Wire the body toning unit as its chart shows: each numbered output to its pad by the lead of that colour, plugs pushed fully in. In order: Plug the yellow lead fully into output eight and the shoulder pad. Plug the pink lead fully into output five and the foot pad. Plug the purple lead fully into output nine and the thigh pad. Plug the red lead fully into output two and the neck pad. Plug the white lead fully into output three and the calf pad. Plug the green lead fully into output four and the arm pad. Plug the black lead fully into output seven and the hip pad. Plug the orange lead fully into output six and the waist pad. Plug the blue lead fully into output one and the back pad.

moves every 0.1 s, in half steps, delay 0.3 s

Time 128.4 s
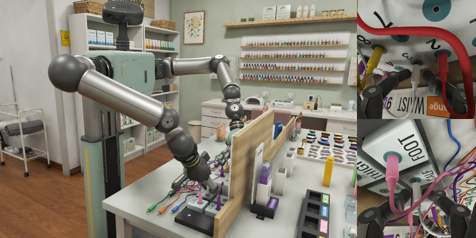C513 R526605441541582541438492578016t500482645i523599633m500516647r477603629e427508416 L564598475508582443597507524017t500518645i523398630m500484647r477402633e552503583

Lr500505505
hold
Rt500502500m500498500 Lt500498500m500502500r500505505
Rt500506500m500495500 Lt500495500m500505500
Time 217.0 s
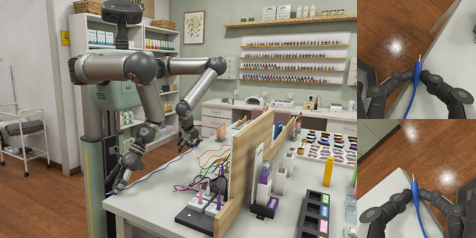C513 R444616456453574452453526585007t500485645i523590639m500510646r477586641e477507449 L523616587521573565597475497007t500514644i523411639m500489647r477411639e544506560

R497516501493508521500 L497518503521494503500
L497516503
R495512502
hold
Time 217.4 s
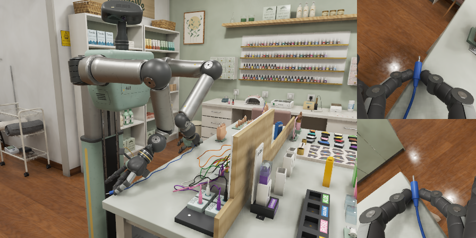C513 R444617456437557448453526585007t500485645i523590639m500510646r477586641e483514460 L523616586518556581596474497008t500514644i523413641m500489647r477412640e537513549

hold
Rt500513496i500504497m500486494r500502499 Lt500490496i500499499m500515493r500500499
Rt500518493m500479489r500501499 Lt500482492m500526485
R498502499t500519492m500478488 L498506504t500481492i500501501m500527485r500501501
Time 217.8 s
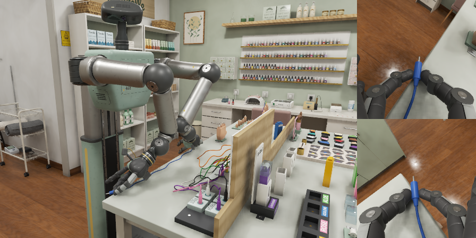C513 R444617457435555447453526584008t500484645i523590639m500510646r477586641e483514460 L523616586518554582596474497008t500514644i523413641m500489647r477412640e537514549

R501486498i500503498m500477488r500499500 L501490503t500481492i500503501m500527485r500502501
R516462494505502498500t500519491m500476487r500499501e498450495 L511466494t500480491i500504502m500528484r500503502e505456509
R541440488504500495500t500519491i500501499m500474486r500498501e500418504 L530444483494500504500i500504502m500530483r500504502e502424510
R562440495508500488500t500520491m500473485e495404511 L538442474485502504500t500480490i500504502m500531481r500504502e506408520
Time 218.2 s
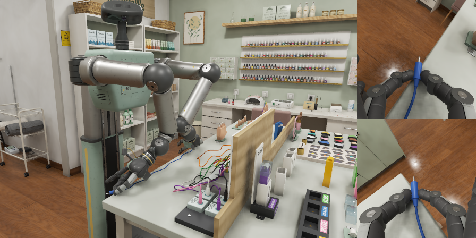C513 R444617456435555448453525585006t500486645i523591639m500509646r477587640e483513459 L523616586517555582597474497006t500513644i523413640m500490646r477413640e538513550

R577452513513502477500m500472484r500498501e486408502 L539452472474504508500t500479490i500504502m500532481r500505502e516408547
R587460527516502470500t500521490i500497502m500471483r500498501e476420489 L537462473469504510500t500479489i500504502m500533479r500505502
R588466529517502468500i500496503m500470482e470432480 L536468475467504509500
R590466528519502467500t500522489i500495503m500469481r500498501e466442478 L534468474465506508500t500478488i500503501m500534478r500502501
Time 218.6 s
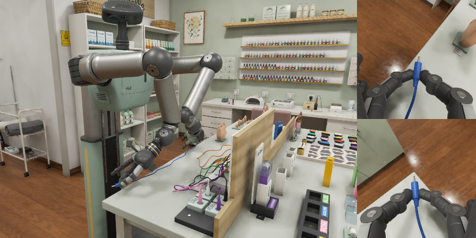C513 R455606455439562451455524586005t500486645i523592638m500509646r477585641e481493460 L530605581516562577597477498005t500513644i523418643m500490646r477417643e539494555

R589466527519502467500t500523488i500497502m500468480r500497501e466450478 L532470473465506508500i500502501
R588466529518502466500t500524488i500499500m500467479r500497502e466460473 L532470473465506510500t500477488m500535477r500501501
R584468528518502466500t500524487i500498501m500466478e468476470 L533470476466506511500m500536477e519474612
R587468527518502466500t500525487m500465477r500498501 L535470476465506508500e519496621
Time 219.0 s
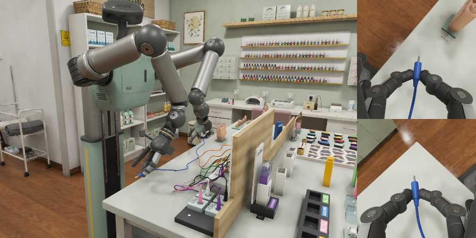C513 R475598461456581462462522590005t500486645i523588641m500509646r477583642e474480456 L538599575513580558599484499005t500512644i523421644m500490646r477421644e543479574

R587468527518502466500i500496502r500497501 L535470476465506508500e510502617
R586468528518502466500 L533470476467506509500e503504609
R584468528518502466500i500496502 L533470476467504509500e501518604
R584468528518502466500i500496502 L534472474465504508500e500530601
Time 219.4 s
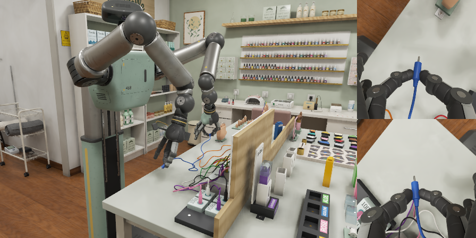C513 R495592468477594474469519593005t500487645i523586641m500509646r477580644e467474450 L545593569509593534600492498005t500512644i523422645m500490646r477422645e546475599

R584470528519502467500 L534474474465506508500e497538593
R585470526518502466500 L535476472465506508500e494544581
R585472526518502466500i500497501r500499501 L535478472467506509500e493546567
R589470527518502464500 L540478470465506508500e492544556
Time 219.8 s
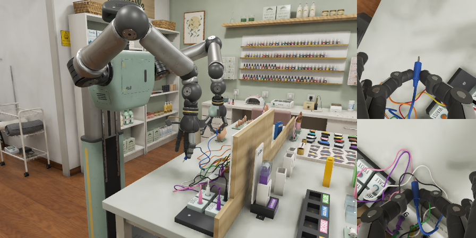C513 R515585474501599487475513596005t500487645i523582644m500509646r477578645e463472446 L553587562502600509600498495005t500512644i523422645m500490646r477422645e546480622

R589472527518502466500 L544480467465506508500
R590478530517500468500 L543484465465504508500
R592482529517500468500 L547488460465504508500
R596488531516502470500 L553494456465506510500
